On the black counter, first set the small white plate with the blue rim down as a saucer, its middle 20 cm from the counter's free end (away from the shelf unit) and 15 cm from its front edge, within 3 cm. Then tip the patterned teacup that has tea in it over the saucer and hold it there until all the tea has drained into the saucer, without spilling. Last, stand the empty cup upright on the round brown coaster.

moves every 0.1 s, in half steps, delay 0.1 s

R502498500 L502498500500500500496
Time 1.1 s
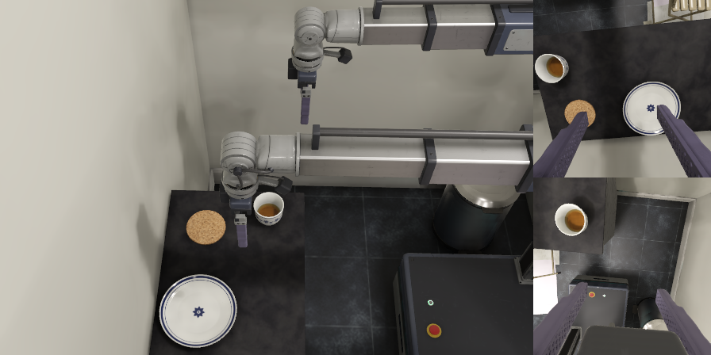C556 R522782492500600500503500600080e547719492 L489782412500600500497500400080e514719411

R504498508500502500500 L502498498496504504500
R505498522500504500500 L502496494487512509489
R510498541500508500500 L503494490479520517500
R513498557500510500500 L503486486471528522492
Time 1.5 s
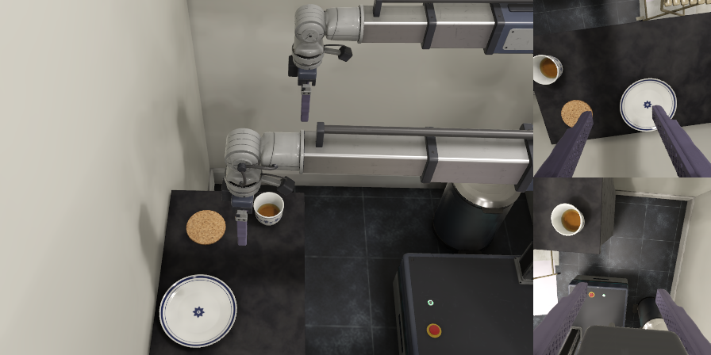C556 R523782495500600500505500600080e548719493 L489782411496600494492494401069e516719413

R514498567500512500500 L503478484463534526500
R514498573500514500500 L503468484460538528491
R516498573500514500500 L503458484460538530500
R516498573500514502500 L501450484460538530492
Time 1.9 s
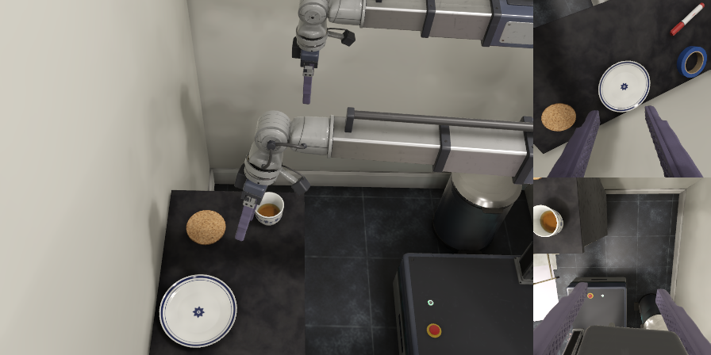C556 R525782509500600500514500599080e550719505 L489777408473593473472466410052e529719421

R516498573502514502500 L501442486458538530500
R514498573502514500500 L501434486458538530492
R514498575500514500500 L503428488460538532500
R514498575500514500500 L503422490460540532492
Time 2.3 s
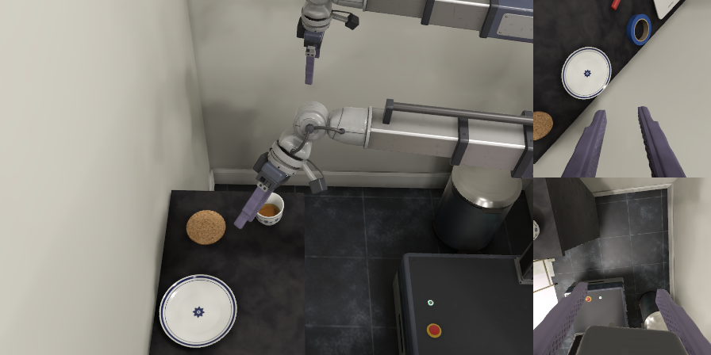C556 R528782524500600500524500597080e553719517 L489765405445574460461435435037e546719426

R516498573500514500500 L503418490460538530500
R516498573502514500500 L503414490458538530491
R514498569502514500500 L502416492462536528500
R513498563500512500500 L502422494467532526500
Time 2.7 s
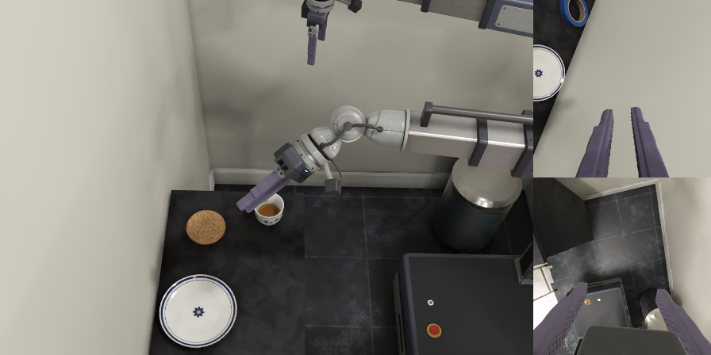C556 R532782540499600500534500594080e556719531 L489749404421548461463413468020e562719424

R509498549500510500500 L502436494473526523500
R506498534 L502454496481518515500
R505498520502504500500 L500472496489510509500
L500486498496504504500
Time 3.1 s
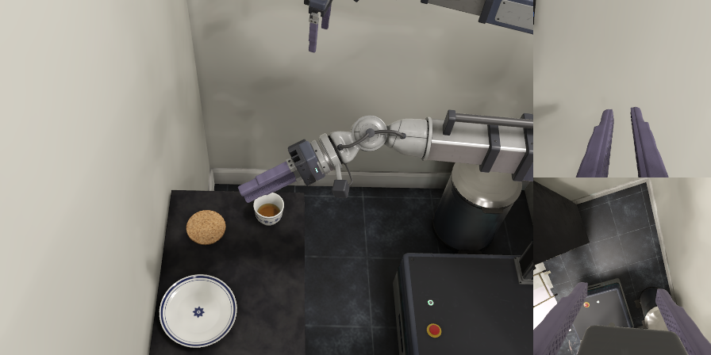C556 R533782549499600500539501592080e557719540 L490739403410531468471405488020e571719420

L500494498
hold
L500498498500500500500
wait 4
L502498498
hold
hold
L502498498
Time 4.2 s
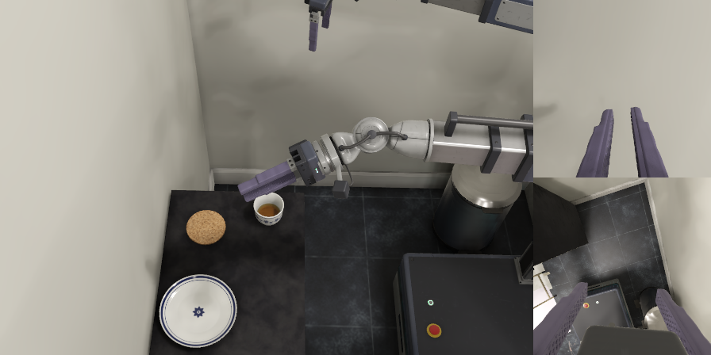C556 R533782550499600500540500592080e557719540 L490737403409529469473404491020e571719419

R500500498
R500504498e498506500 L502504498e502506500
R502512498e498514500 L502512500e500514500
R502520500e500522502 L500520500e500522500
R500526500e498528502 L500526500e500528500
R500534500e498536502 L500532498e500536500
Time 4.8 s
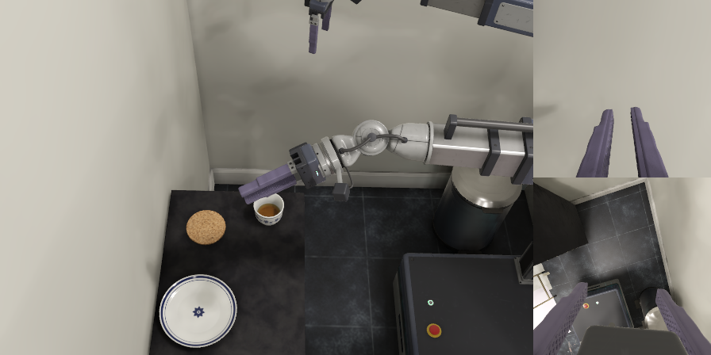C556 R534784550499600500540500592080e557722540 L490739403409529469473404491020e572722419

R500540498e498542500 L502540498e502542500
R502546498e498544500 L502546500e500544500
R502550500e498546500 L502550500e500546500
R502556500e498546502 L500554500e498546500
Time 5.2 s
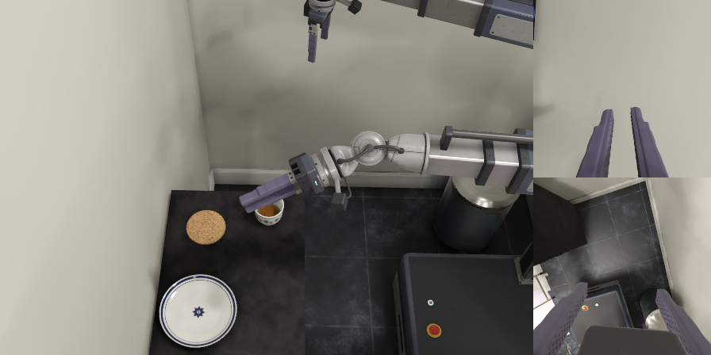C556 R533791550499600500540500592080e557730540 L490747403409529469473404491020e572730419

R500558500e498546502 L500556498e498546498
R500558498e498546500 L500554498e498546498
R500556498e498546500 L502548498e500546500
R502558500e498546500 L502548500e500546500
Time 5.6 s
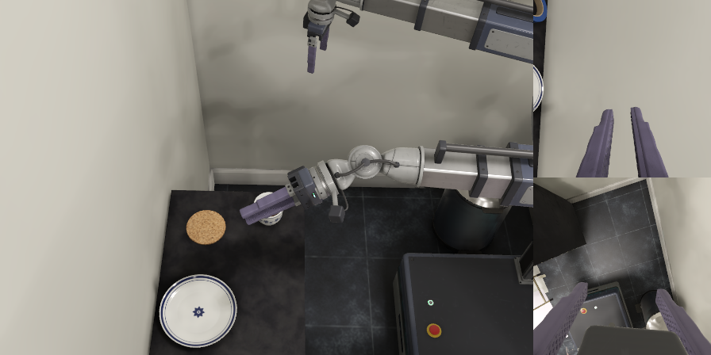C556 R533801550499600500540500592080e557740540 L490758403410530470471405490020e571740419

R502556500e498546502 L502548500e500546500
R500556500e498546502 L500548500e500546500
R500558498e498546500 L500550500e498546500
R500560498e498546500 L500552500e500546500
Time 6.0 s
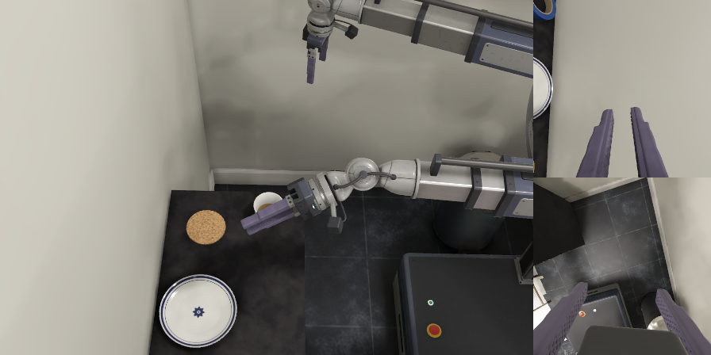C556 R534811550499600500540500592080e557750540 L490768403410530470471405490020e571750419

R502556500e498546500 L502548498e500546500
R500556500e498546502 L502546498e500546498
R500558500e498546502 L502548498e500546500
R500558498e498546500 L500550500e498546500
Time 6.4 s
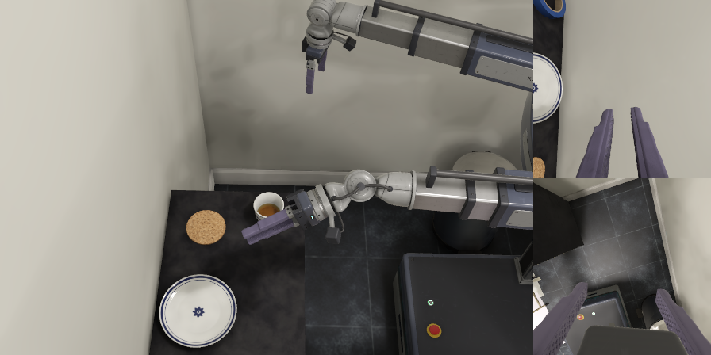C556 R533823550499600500540500592080e557760540 L490779403410530470471405490020e571760419

R502558498e500546500 L500550500e498546500
R502556500e500546500 L500548500e500546500
R502556500e498546502 L502548500e500546500
R500558500e498546502 L502550500e500546500
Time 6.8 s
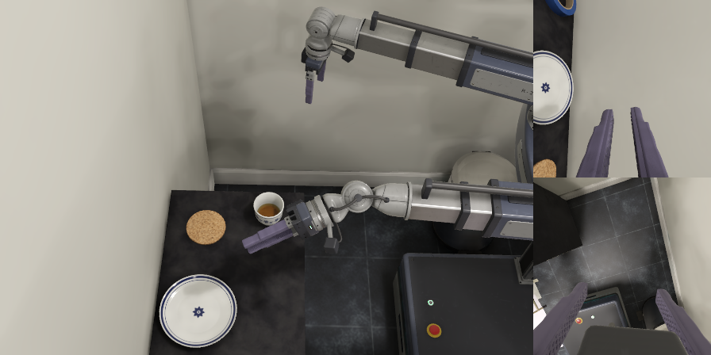C556 R534833550499600500540500592080e557770540 L490789403410530470471405490020e571770419

R500558500e498546500 L502550498e500546500
R500558500e498546500 L500550498e500546498
R502558498e498546500 L500550500e500546500
R502556498e498546500 L500548500e500546500
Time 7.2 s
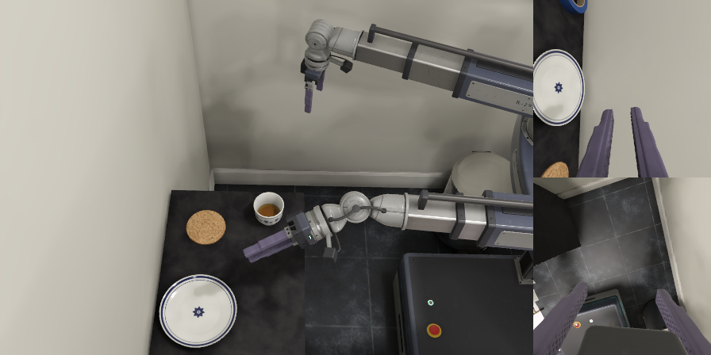C556 R533843550499600500540500592080e557780540 L490799403410530470471405490020e571780419

R500556500e498546500 L502546500e500546500
R500556500e498546502 L502548498e500546498
R500558500e498546502 L500552500e500546500
R500558500e498546500 L500550500e498546500
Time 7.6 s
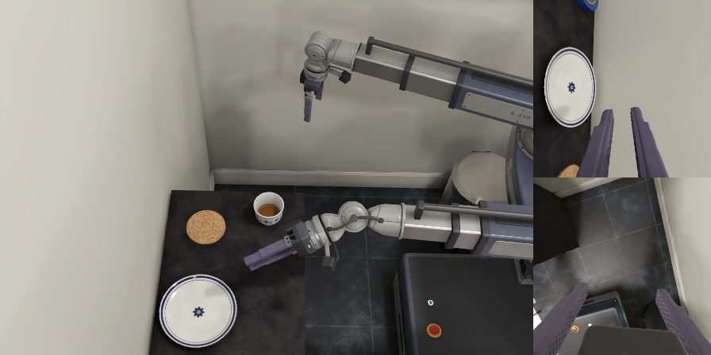C556 R533853550499600500540500592080e557790540 L490809403410530470471405490020e571790419

R500558500e498546500 L500550500e500546500
R502556498e500546500 L502548498e502546498
R502556498e500546500 L502546498e500546498
R500556500e498546500 L502548500e500546500
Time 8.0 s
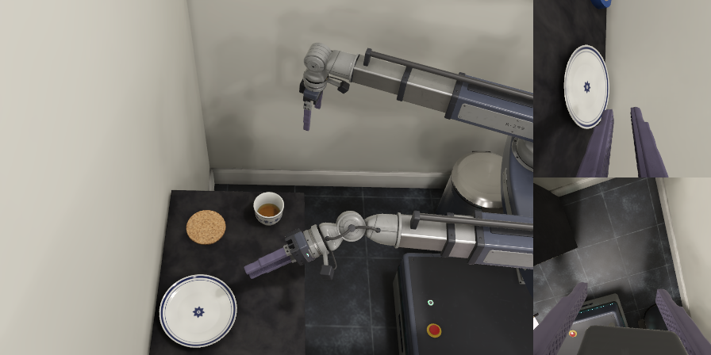C556 R533861550499600500540500592080e557800540 L490818403410530470471405490020e571800419

R500556500e498546502 L500550500e498546500
R500556500e498546500 L500548500e500546500
R502550498e498546500 L500542498e500546500
R500542500e498546500 L502536500e502546500
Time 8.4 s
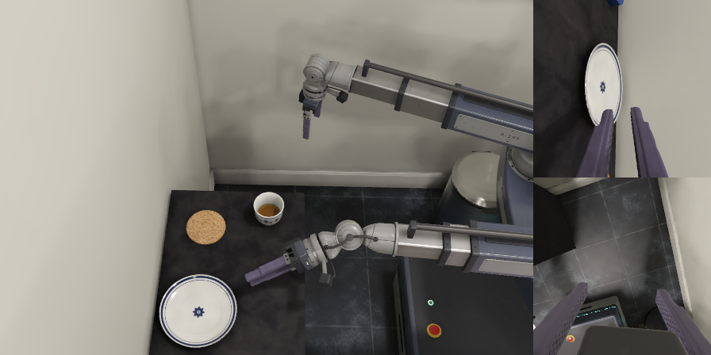C556 R533871550499600500540500592080e557810540 L490828403410530470471405490020e571810419

R500532500e498534502 L502528500e502534500
R500522500e498524502 L500520500e500524500
R502512498e500514500 L500512498e500514500
hold
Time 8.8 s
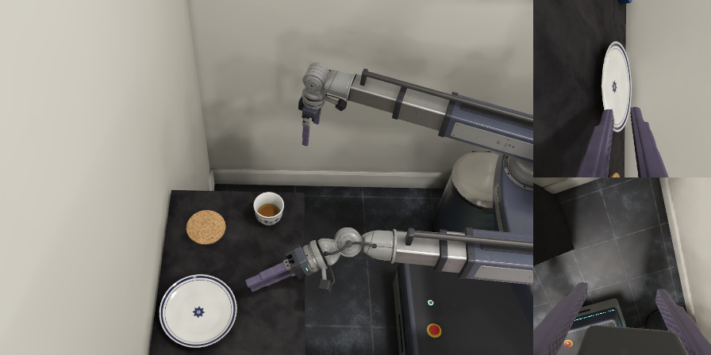C556 R533880550499600500540500592080e557817540 L490835403409529469473404491020e572817419

hold
R500498500
hold
hold
L494508498502500496500
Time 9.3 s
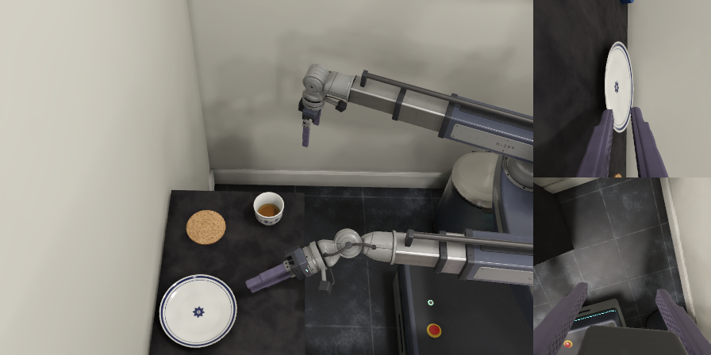C556 R533881550499600500540500592080e557818540 L490836403409529469473404491020e572818419

L488518497503500490500
L482526493505500486500
L480528493505500486500
L478524491505500488500
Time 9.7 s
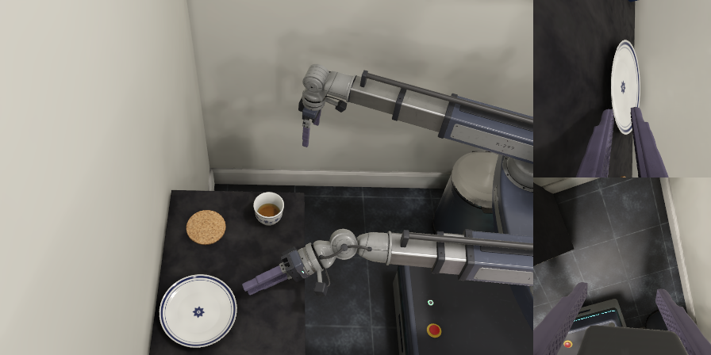C556 R533881550499600500540500592080e557818540 L488840402411534470468406489020e568818418

L478516491502500492500
L478510491502500494500
L478504493
L478502493
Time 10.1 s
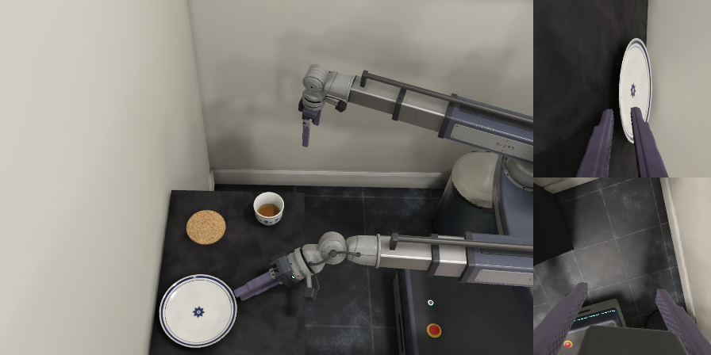C556 R533881550499600500540500592080e557818540 L483844400413541471462409487020e562818416

L480500493
L484500493
L488498495500500500500
hold
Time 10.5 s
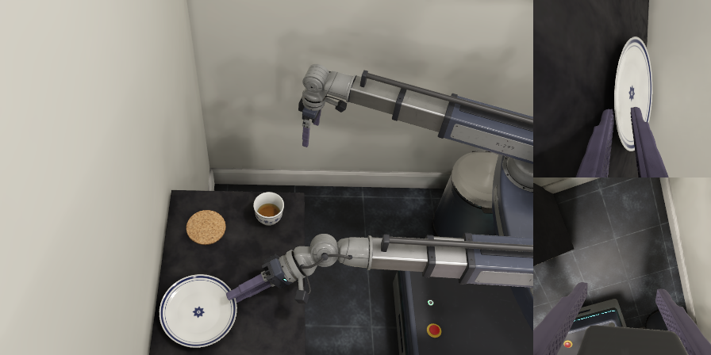C556 R533881550499600500540500592080e557818540 L479844399414541471461409487020e558818415

L498498498
L502498498500500500481
hold
hold
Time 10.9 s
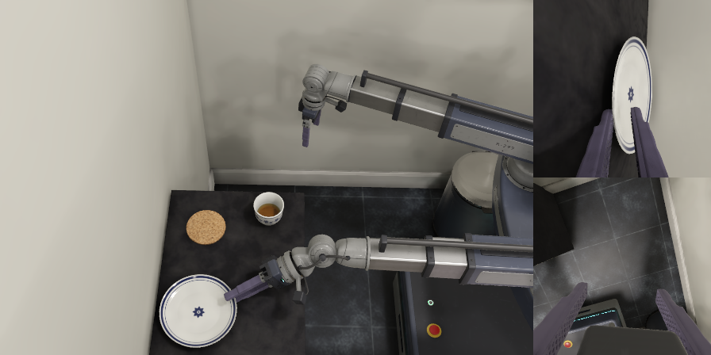C556 R533881550499600500540500592080e557818540 L478844399414541471461409487020e557818415

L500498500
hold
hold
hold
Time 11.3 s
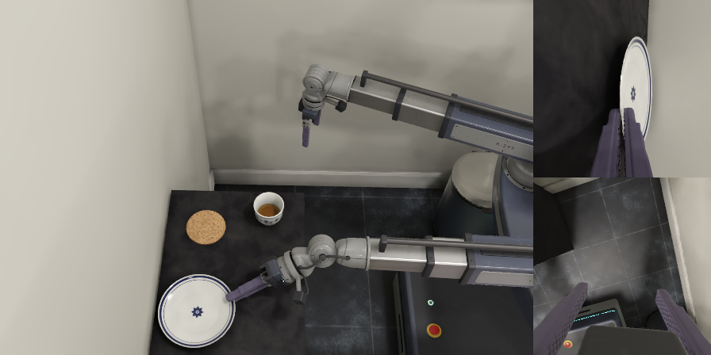C556 R533881550499600500540500592080e557818540 L478845399414542471460409487004e557818415

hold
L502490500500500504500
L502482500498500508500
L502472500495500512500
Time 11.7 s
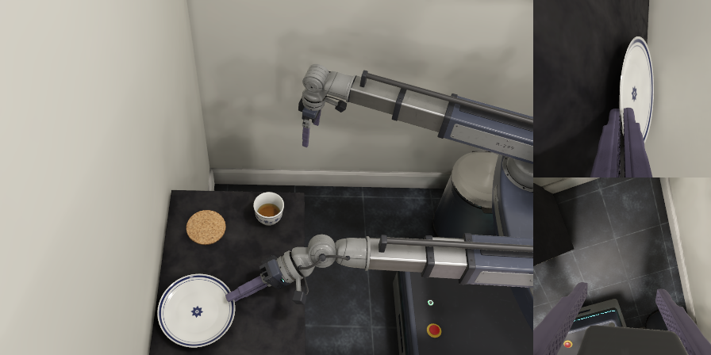C556 R533881550499600500540500592080e557818540 L478844399414541471461409487004e557818415

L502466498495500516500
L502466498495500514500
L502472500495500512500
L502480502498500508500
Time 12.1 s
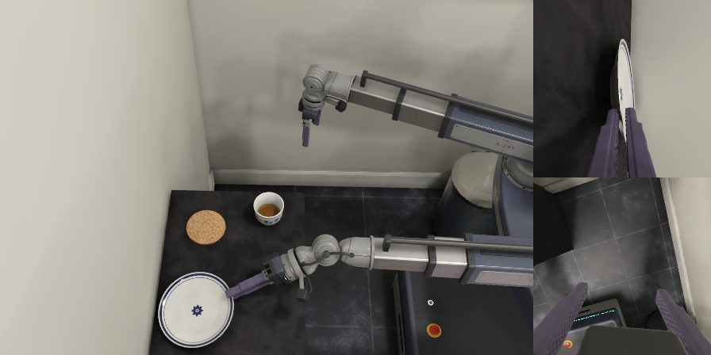C556 R533881550499600500540500592080e557818540 L478839398411533470469406489008e559818415

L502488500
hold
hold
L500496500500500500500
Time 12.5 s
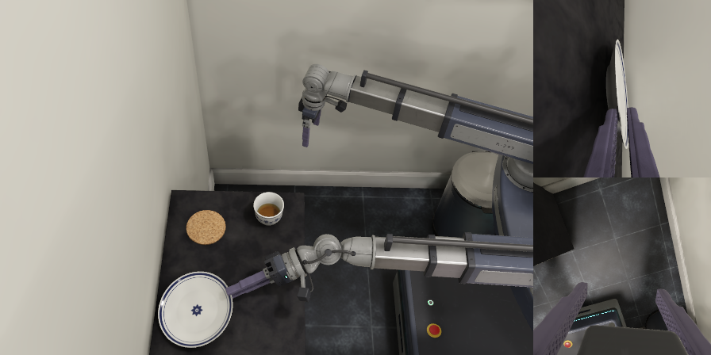C556 R533881550499600500540500592080e557818540 L478837399409529470472404491011e560818416

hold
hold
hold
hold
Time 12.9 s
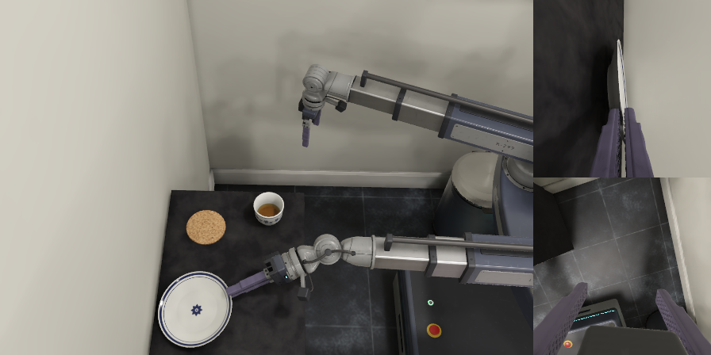C556 R533881550499600500540500592080e557818540 L478837399409529469472404491005e560818416

hold
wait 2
L515496515500502500500
L530496534
L545494551500504502500
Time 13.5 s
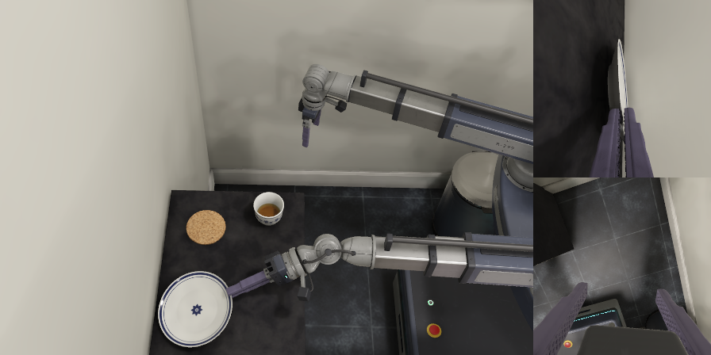C556 R533881550499600500540500592080e557818540 L479837400409530470472404491005e561818416

L551494557500506502500
L557496563500506502500
L557496565500506500500
L557496565500506500500
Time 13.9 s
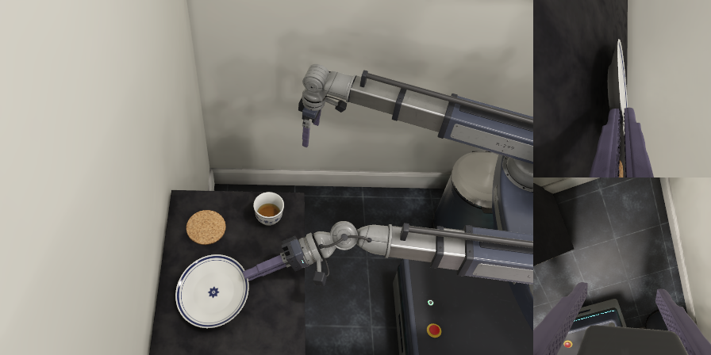C556 R533881550499600500540500592080e557818540 L488837409409529472472404491005e571818424

L557498563500506500500
L549502557500506498500
L540510546502504494500
L526518531503504490500
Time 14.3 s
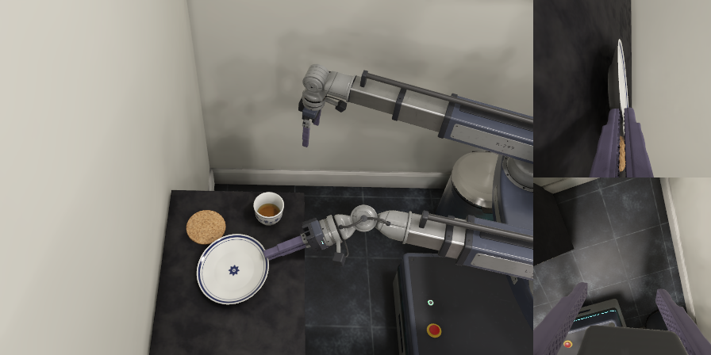C556 R533881550499600500540500592080e557818540 L501837424408530476471405493005e582818433

L517524519503502488500
L508526508503502486500
L504524502505500488500
L502516500502500492500
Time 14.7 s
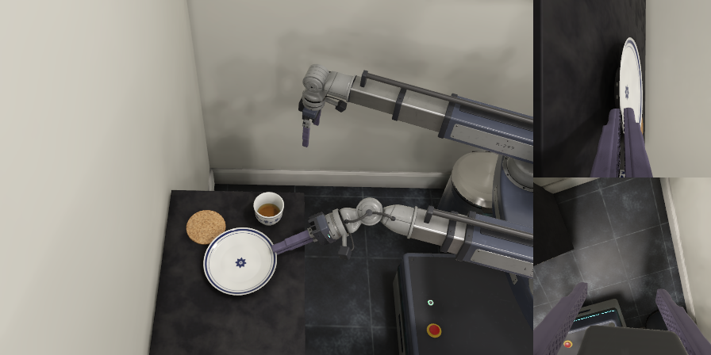C556 R533881550499600500540500592080e557818540 L504842429410538478463407492004e585818435

L502510500502500494513
hold
L500500498
hold
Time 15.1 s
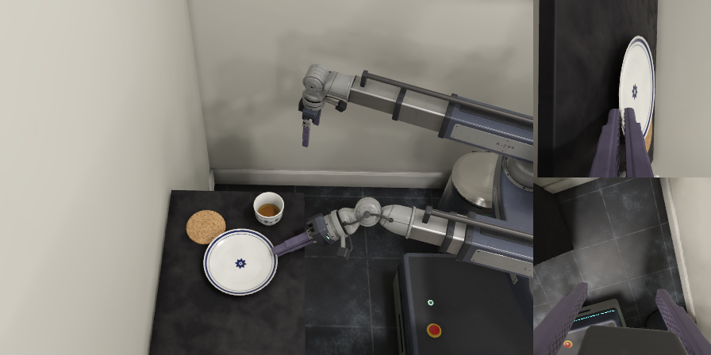C556 R533881550499600500540500592080e557818540 L505845429412542479459409490010e584818435

hold
hold
L510494501498500502505
L522490503498500504500
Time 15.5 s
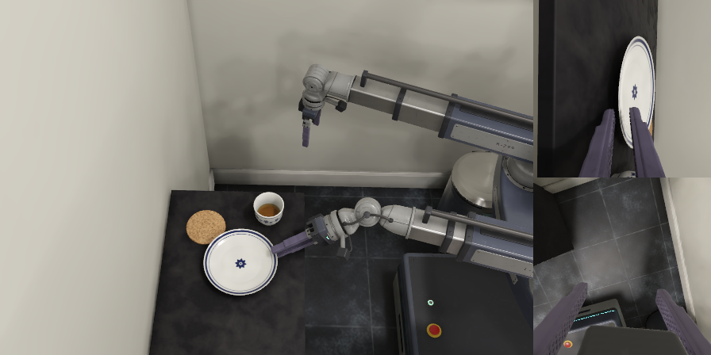C556 R533881550499600500540500592080e557818540 L505845429412542479459409490021e584818435

L530484508498500506500
L532478508495502510509
L530464508487504513500
L525454511479506517511
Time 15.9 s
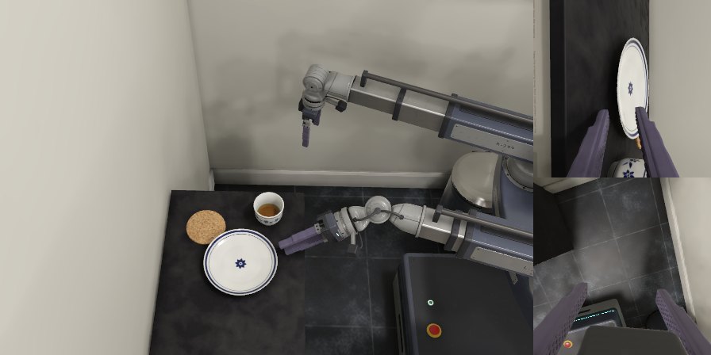C556 R533881550499600500540500592080e557818540 L510842431410538478463407492030e590818436

L521452523465510514500
L520458533454512508511
L519470547442514499500
L521480555436516493510
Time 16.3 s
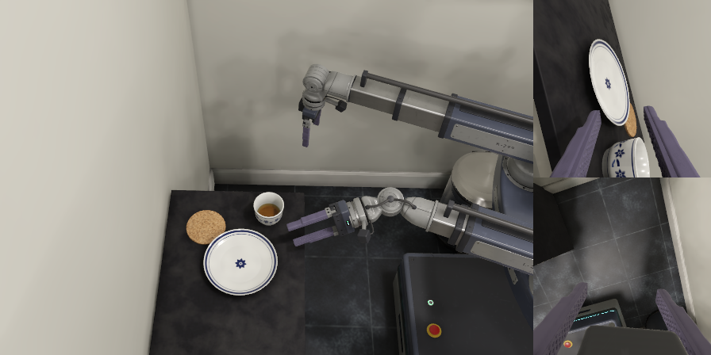C556 R534881550499600500540500592080e557818540 L515834435406524477472406517050e597818440

L521484559432516490500
L523486559433514488510
L521488561433512488500
L521488559433512488512
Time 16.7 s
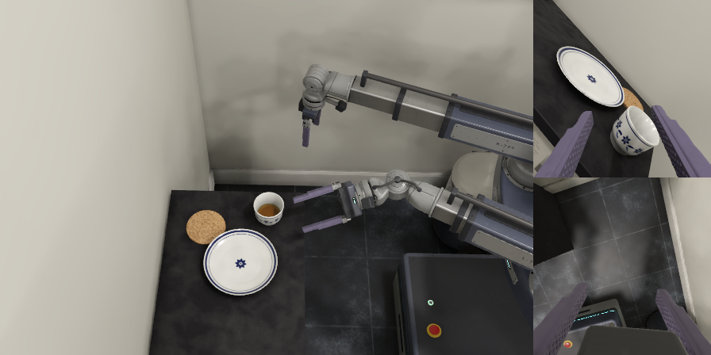C556 R534881550499600500540500592080e557818540 L520830449405519477470431566069e601818449

L517490557433512488500
L513492551435512486500
L498498536441512485500
L483504519449510485500
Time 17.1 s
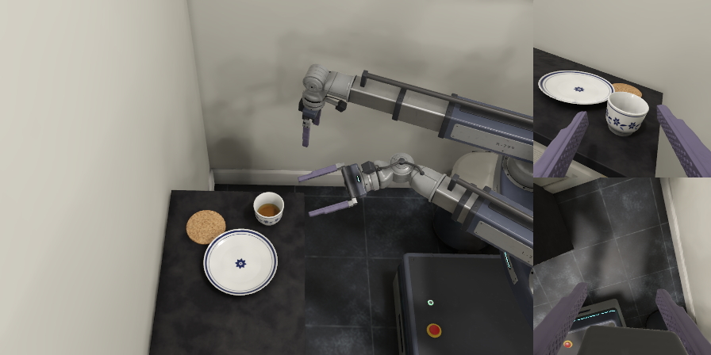C556 R534881550499600500540500592080e557818540 L523829461404516477473472592080e603818459

L472508504461508486500
L472508496473506489500
L482504495486504493500
hold
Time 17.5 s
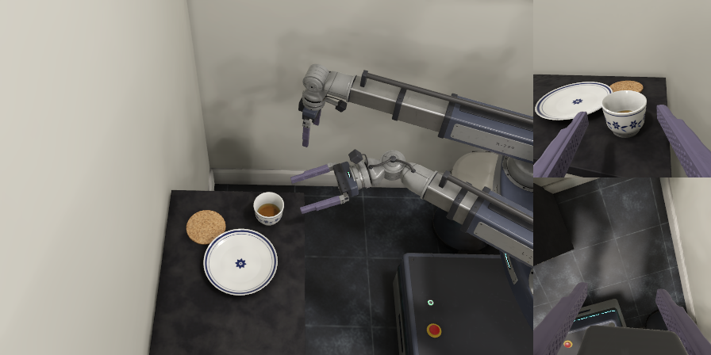C556 R533881550499600500540500592080e557818540 L518830462405519477476499597080e598818461

hold
hold
L490512497502500494500
L478526495503500488500
L466536492503500482500
